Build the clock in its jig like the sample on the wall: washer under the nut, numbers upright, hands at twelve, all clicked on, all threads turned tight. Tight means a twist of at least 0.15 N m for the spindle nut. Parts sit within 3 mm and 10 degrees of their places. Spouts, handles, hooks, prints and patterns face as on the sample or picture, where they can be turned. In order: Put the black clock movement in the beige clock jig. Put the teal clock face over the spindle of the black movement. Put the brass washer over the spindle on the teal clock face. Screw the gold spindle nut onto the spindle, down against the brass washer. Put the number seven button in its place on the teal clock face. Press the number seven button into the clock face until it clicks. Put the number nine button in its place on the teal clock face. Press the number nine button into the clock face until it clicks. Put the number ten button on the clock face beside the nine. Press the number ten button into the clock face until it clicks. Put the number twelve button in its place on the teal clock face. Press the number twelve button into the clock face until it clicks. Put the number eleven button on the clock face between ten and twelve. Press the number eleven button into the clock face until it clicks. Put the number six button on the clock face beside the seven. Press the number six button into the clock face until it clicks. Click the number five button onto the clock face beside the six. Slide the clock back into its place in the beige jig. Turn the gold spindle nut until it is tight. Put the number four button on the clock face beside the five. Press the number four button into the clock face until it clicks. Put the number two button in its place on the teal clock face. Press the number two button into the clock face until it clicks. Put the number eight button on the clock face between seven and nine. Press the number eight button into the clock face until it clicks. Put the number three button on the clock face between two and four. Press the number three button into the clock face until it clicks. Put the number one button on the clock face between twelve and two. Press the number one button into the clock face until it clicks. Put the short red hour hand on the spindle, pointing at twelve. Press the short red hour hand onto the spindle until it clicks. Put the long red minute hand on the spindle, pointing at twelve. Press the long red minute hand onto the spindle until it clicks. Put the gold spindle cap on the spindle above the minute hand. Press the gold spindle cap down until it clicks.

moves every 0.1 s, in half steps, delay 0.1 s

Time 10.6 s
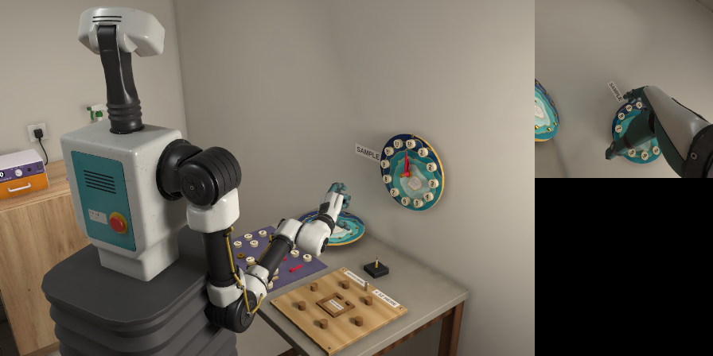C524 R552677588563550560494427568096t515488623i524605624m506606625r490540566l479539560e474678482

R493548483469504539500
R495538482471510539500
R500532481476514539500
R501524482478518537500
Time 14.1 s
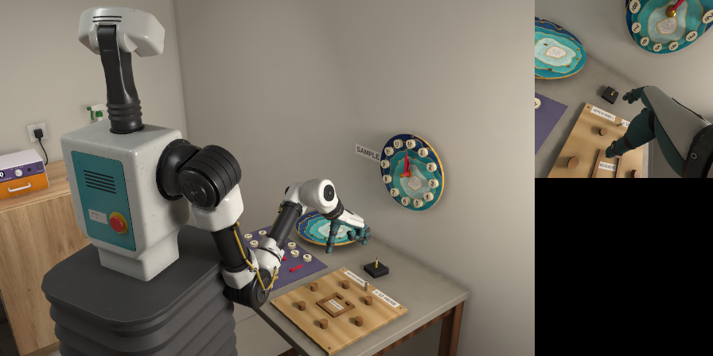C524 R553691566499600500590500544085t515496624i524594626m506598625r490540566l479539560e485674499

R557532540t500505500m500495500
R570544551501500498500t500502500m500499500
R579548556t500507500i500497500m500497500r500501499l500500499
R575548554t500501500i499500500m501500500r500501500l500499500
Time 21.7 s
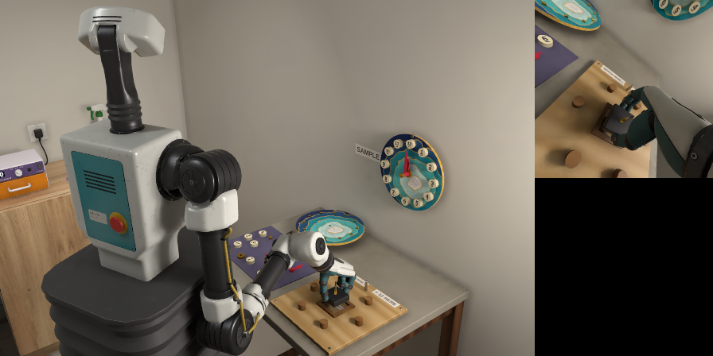C524 R542715541501600504583497556050t515513624i524579625m507579625r490543556l478542551e474677460

R499510498513500498500
R498510501507500498500
R497508503
R498504499
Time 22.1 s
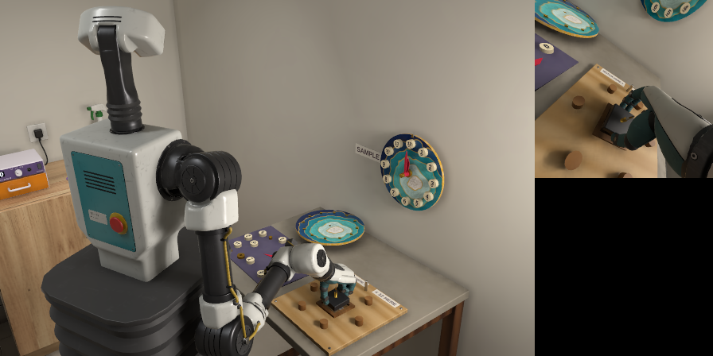C524 R542717540502599512582492556050t515513624i524579625m507579625r490543556l478542551e473676457

R497500495
R498498493
R498498493498500501500
R499500498495500503500
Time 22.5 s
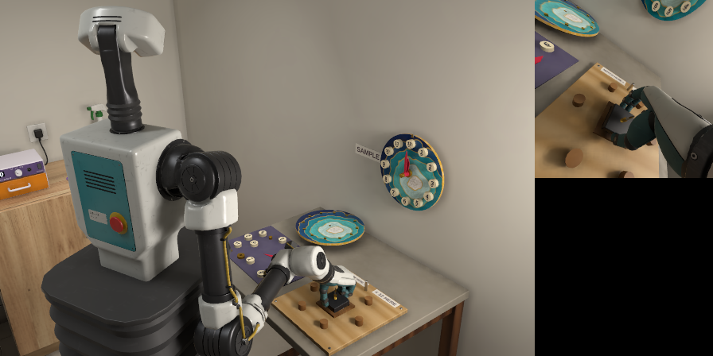C524 R542718539502599512582492556050t515513624i524579625m507579625r490543556l478542551e474675455

R498502501491500501500
R499506504487500502500
R498506506487500502500
R498506506489500503500
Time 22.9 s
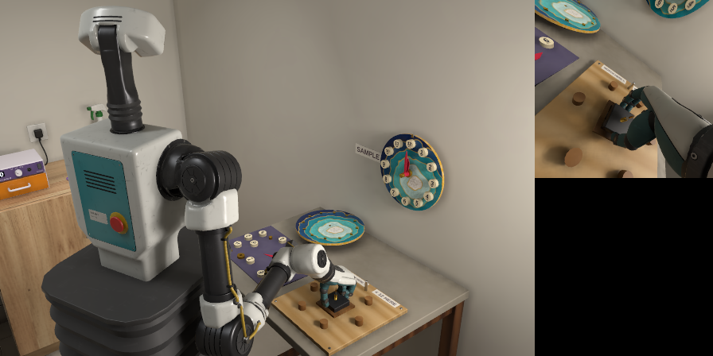C524 R542718540500600506582496557050t515514624i524579625m507579625r490543556l478542551e474676459

R498506506489500501500
hold
R499498504
hold
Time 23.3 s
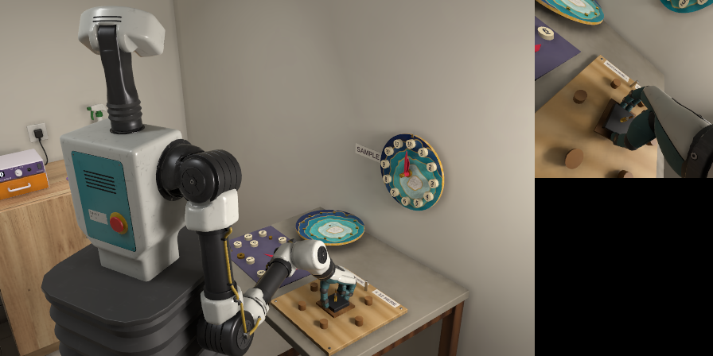C524 R542720540499600501582500557050t515513624i524579625m507579625r490543556l478542551e474677463

hold
Rt501511499i500494500m499494499
Rt500499500i500499500m500499500
Rt500498500i500502500m500502500
Rt500496500i500504500m500504500
Rt500495500i500507500m500507500r500499502l500499501
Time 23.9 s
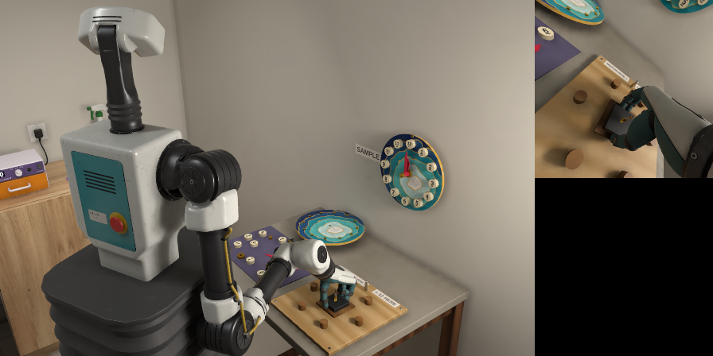C524 R542720540499600501582500557056t515510624i524581625m506581625r490543556l478542551e474677463

Rm500506500r501497503l500500503
Rr500498506l500499504
Rt500499500m500501500r500499504l501497504
R498494501r500500503l501498505
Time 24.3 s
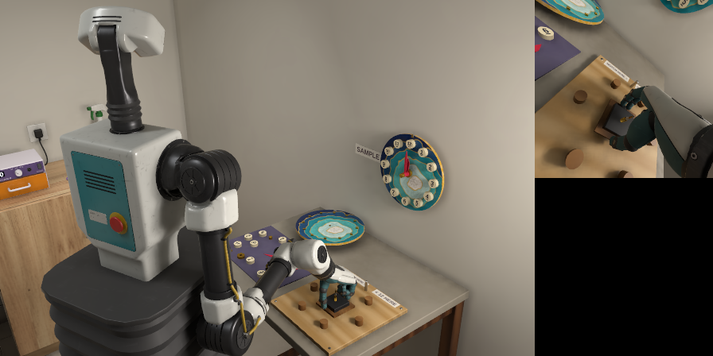C524 R542720540499600501582500557065t515506624i524587625m506587625r490540561l478540555e474677463

R498490501t500501500r500500502
R498478501r500500502
R499464502r500500502l501500502
R499458502r500500502
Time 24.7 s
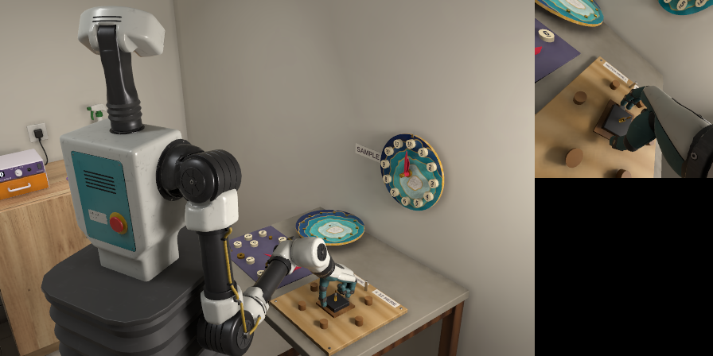C524 R542716540499600501582500557065t515507624i524587625m506587625r490540563l479539559e474677463

R499462502r500500502
R499464502r500500502
R499458502
R499456502
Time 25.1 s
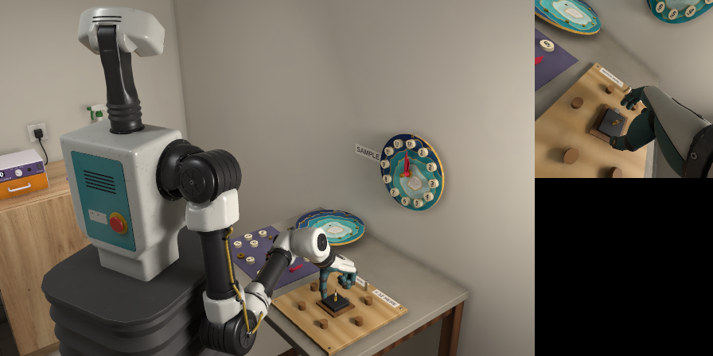C524 R542709540499600501582500557065t515507624i524587625m506587625r490540566l479539560e476677463

R499462502
R499474502
R498486501
hold
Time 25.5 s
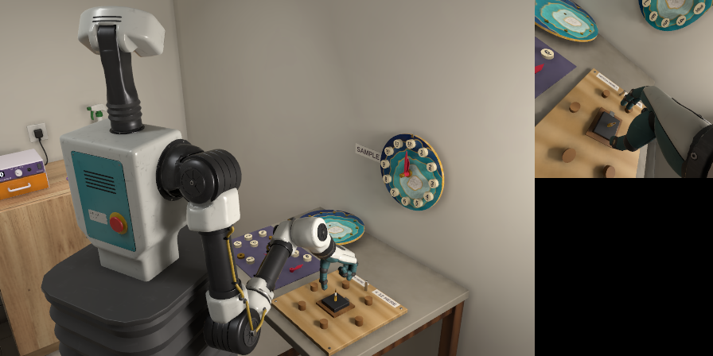C524 R542703540499600501582500557065t515507624i524587625m506587625r490540566l479539560e477677464

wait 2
Rt504502501i500503500m500501500
Rt530519499i501516498m500511501r500500505l500500501
Rt552544486i502539487m499528501r498509535l500500514
Rt551566468i502546478m499549490r494551554l492520539
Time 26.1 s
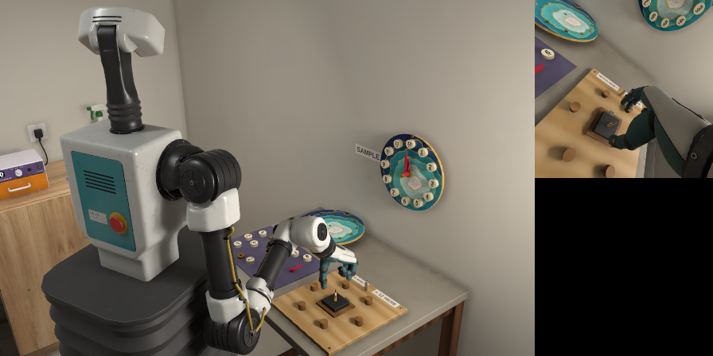C524 R542703540499600501582500557064t532515626i524596625m506593626r490540569l479539560e477677464

Rt521574455i501535479m498549481r492596532l482562538
Rt490560460m499537478r493596498l481577515
Rt481534477i501509492r498559477l486564488
Rt489511493i499501500m499506495l495529484
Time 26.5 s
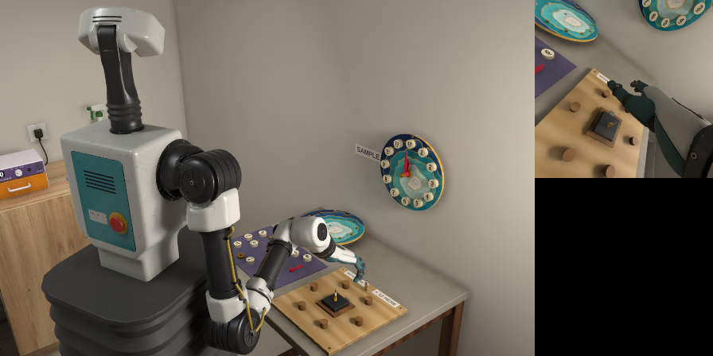C524 R542703540499600501582500557031t566597578i526638603m505648607r482635608l461603600e477677464

Rt496494506i494479517m499480513r501496503
Rt494479513i490445528m499427518r502457521l502480512
Rt484465513i492421522m501399485r506411505l512439511
Rt472456502i497431507m502418457r507409467l518422482
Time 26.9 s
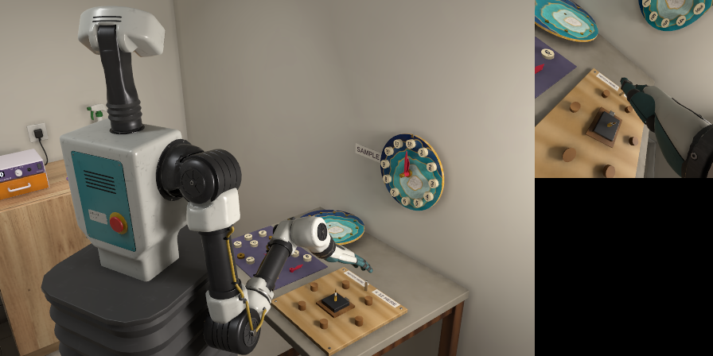C524 R542703540499600501582500557000t555590585i518605624m504605625r483618616l460609596e477677464

Rt472461494i500463498m502462454r506441447l515442463
Rt479476493l509477464
Rt490490496i500497499m501499492l504497484
Rt493496497i500497499r500500495l501499494
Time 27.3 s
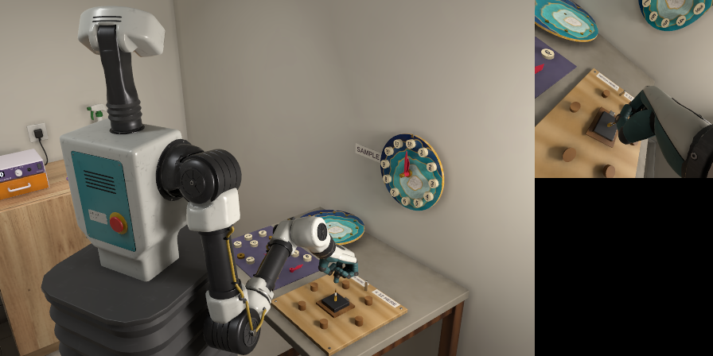C524 R542703540499600501582500557000t526547584i517552626m506544577r490540569l477539565e477677464

Ri504509502m500496506r500498507
Rm499499508r499503513
Ri504511503m499499508
Ri503507502m500500509r499503511
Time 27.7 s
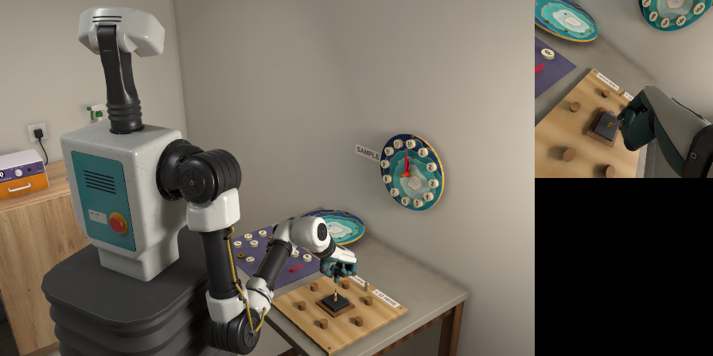C524 R542703540499600501582500557000t522545582i520555627m506541582r490540576l478538562e477677464

Rr500500508
Ri501502500m500499507r500499507
Ri500499499m500499507r500500507
Ri499497499m500499507r500500507
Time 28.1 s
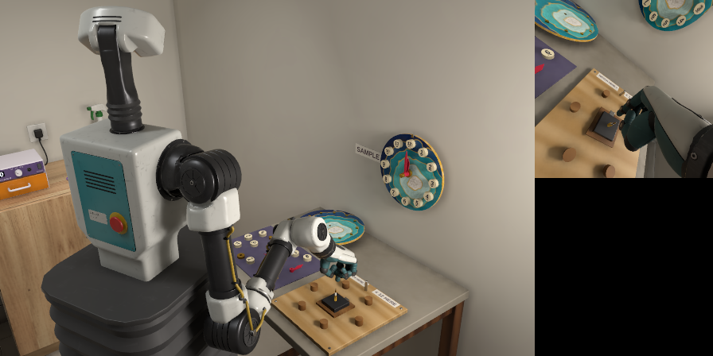C524 R542703540499600501582500557000t521545582i522560628m506541591r490541587l478538562e477677464

Ri499494497m500500507r500500507
Ri499492497m500501507r500501507
Ri500494497m499501508r500501507
Ri500493496m499501507r500502507
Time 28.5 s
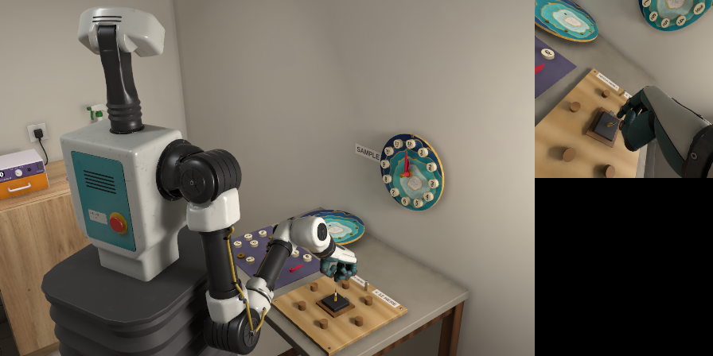C524 R542703540499600501582500557000t521545582i521553625m506541600r490542596l478538562e477677464

Rm500502507r500502507
Ri499495496m500502507r500502507 B500500501
Rm500503507r500503507 B499498508
Rm500503507r499504507 B496496520
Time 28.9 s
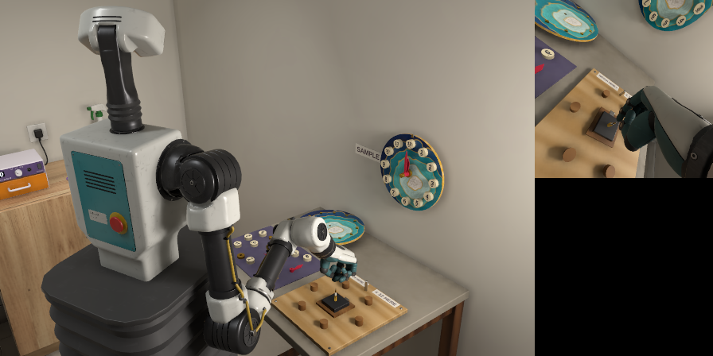C524 R542703540499600501582500557000t521545582i520546620m505543610r489543605l478538562e478677464

Rm500503507r499504507 B494493534
Rm500503506r499504506 B492490547
Rm499502504r500504506 B490487559
Rr500505506 B489486566
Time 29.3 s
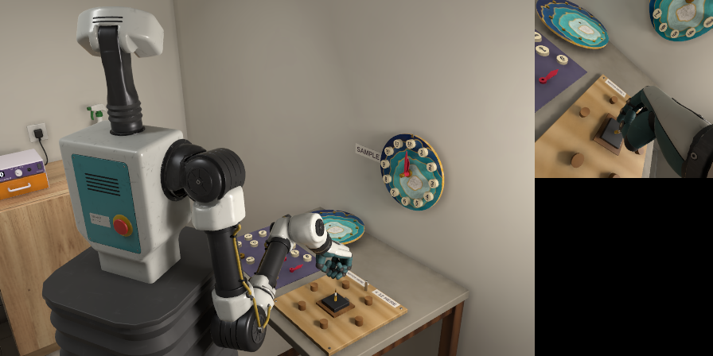C524 R538703549499600501575500566000t521545582i520545619m505547619r488549614l478538562e484677465

Rr499505506 B488484572
Rr499505505 B488484573
B489485570
B490486566
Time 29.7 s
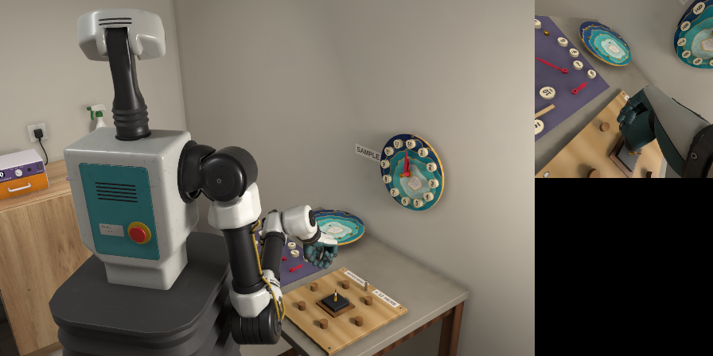C524 R528703563499600500559500581000t521545581i520545619m504548620r487555621l478538562e493677471

B490487559
B492489550
B494493536
B496496523
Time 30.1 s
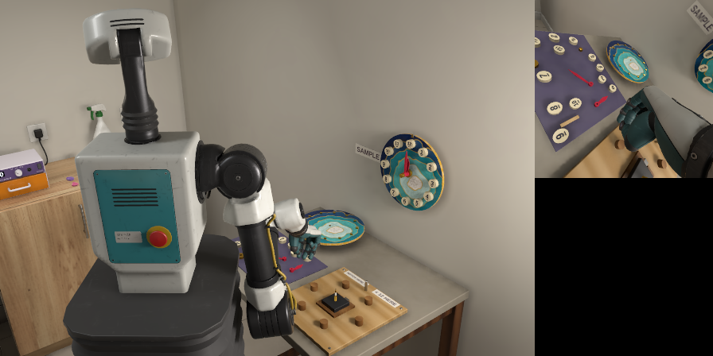C524 R518703573499600500545500589000t521545581i520545619m504548620r487556622l478538562e498677475

hold
hold
hold
hold
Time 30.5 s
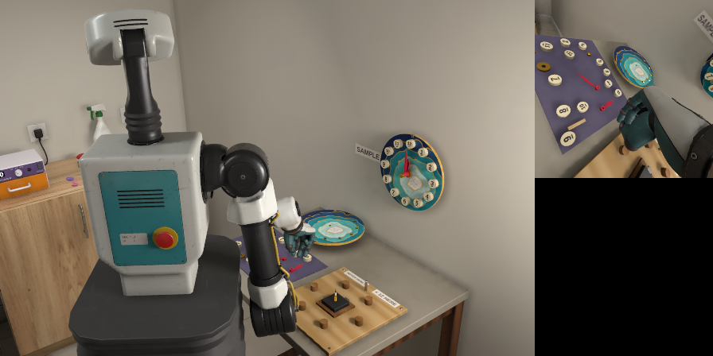C524 R516703574499600500542500591000t521545581i520545619m504548620r487556622l478538562e498677476

hold
hold
hold
hold
